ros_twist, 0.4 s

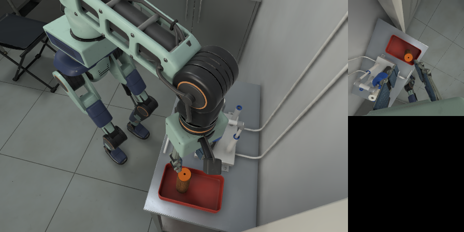R 610 -195 216, 0 1 -100, -38 -92 -1, 54. Base. Camera 691 -380 709, -31 44 -84, 79 61 2

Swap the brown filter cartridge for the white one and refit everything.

twist: {linear: {x: 0.007, y: -0.031, z: -0.104}, angular: {x: 0.00, y: 0.00, z: 0.00}}
gripper: {position: 0.054}
cmd_vel: {linear: {x: 0.000, y: 0.000}, angular: {z: 0.000}}
